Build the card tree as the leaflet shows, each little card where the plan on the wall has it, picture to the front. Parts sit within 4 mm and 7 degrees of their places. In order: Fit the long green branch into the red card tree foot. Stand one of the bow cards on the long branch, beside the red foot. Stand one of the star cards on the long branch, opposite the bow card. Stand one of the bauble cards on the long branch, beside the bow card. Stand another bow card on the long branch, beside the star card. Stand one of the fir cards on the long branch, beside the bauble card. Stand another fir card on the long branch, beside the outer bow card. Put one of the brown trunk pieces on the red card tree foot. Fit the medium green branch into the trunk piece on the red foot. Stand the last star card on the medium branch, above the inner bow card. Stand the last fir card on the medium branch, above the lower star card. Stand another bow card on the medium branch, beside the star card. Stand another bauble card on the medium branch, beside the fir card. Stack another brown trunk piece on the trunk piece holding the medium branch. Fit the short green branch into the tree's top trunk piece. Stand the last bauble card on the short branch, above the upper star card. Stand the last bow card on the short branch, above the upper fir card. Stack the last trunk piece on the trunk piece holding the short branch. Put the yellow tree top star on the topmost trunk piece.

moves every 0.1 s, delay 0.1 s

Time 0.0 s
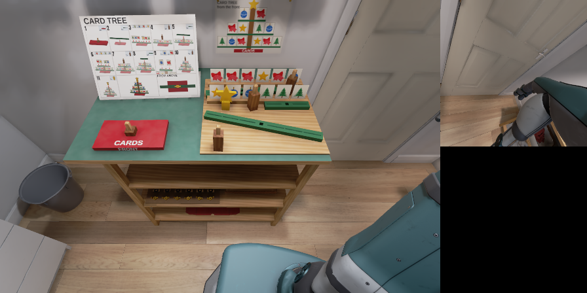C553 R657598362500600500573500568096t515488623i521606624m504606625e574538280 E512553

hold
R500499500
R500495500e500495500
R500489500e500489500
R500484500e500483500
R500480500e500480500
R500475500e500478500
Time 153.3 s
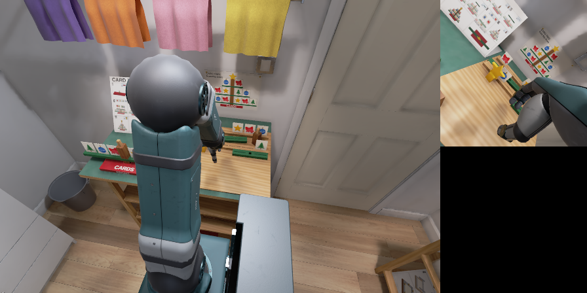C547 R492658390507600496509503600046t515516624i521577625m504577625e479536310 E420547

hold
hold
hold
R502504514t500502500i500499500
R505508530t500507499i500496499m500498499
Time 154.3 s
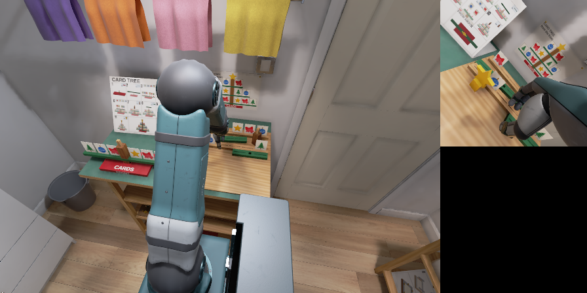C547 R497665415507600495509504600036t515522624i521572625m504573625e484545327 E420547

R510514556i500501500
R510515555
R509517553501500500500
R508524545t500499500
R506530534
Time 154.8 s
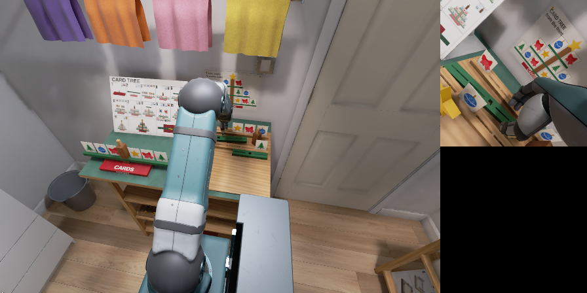C547 R502672441507600495508504600036t515522624i521573625m504573625e487564346 E420547

R503529519
R501524507
R500513500
R500504500
hold
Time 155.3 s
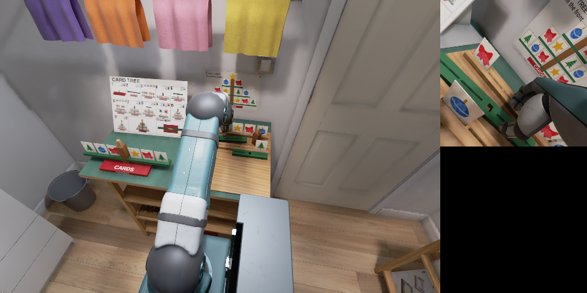C547 R503685450507600496508503600037t515521624i521573625m504573625e489577355 E420547

hold
R498511499
R497521499
R497522500
R499516500
R500508499500500500500
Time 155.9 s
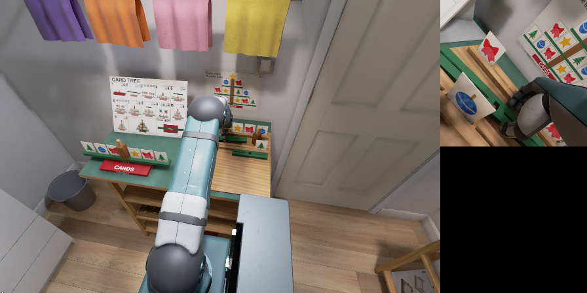C547 R503691450507600496508503600037t515521624i521573625m504573625e489581356 E420547

R500504499
Rm500501501
hold
Rt500504500i500495500m500497501
Rm500496501
Rt500504500i500495500
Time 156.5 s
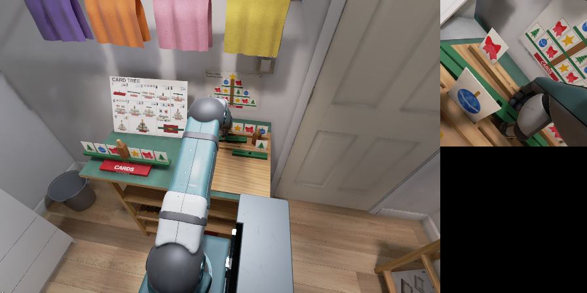C547 R503693451507600497508502600035t515521624i521572625m504571625e489582357 E420547

Rt500499500i499500500m500495500
Rt500504499i500498499m500498499
Rt501512497i500493498m500496498
Rt502520495i500488497m500495498
Rt502520495i499488497m500494498
R500501499
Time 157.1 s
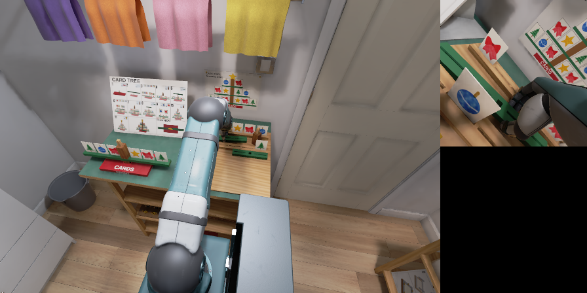C547 R503693451507600497508502600030t515524624i521568625m504569625e489582357 E420547

R500490499
R500475499t501518495
R500457498
R500448495
R502448485499501500500
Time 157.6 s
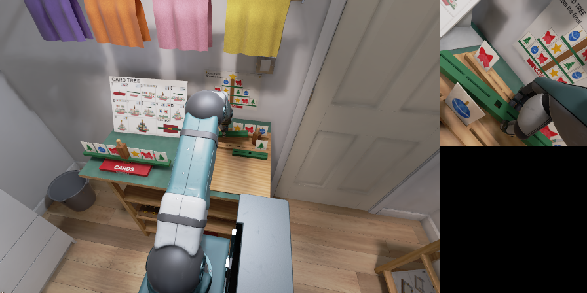C547 R503684450507600496508503600029t515525624i521568625m504569625e488576354 E420547

R504454474499502500500
R505460464500503500500
R506465458500503500500
R507469454499503500500
R507472455499503500500
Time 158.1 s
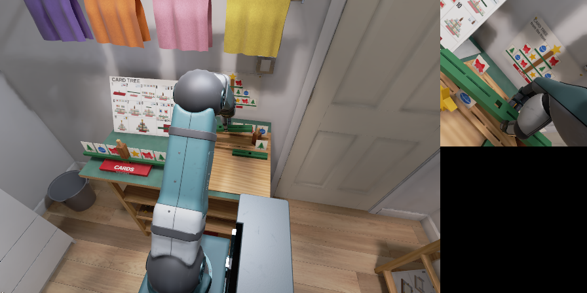C547 R505659433507600497511503599029t515525624i521568625m504569625e487555339 E420547

R505478463499503500500
R504484472
R503491485
hold
hold
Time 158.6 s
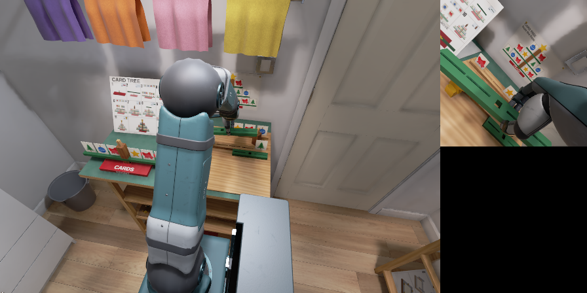C547 R507650419507600496514503599029t515525624i521568625m504569625e486543324 E420547

R500500500
hold
B505500500
B514500500
B526500500
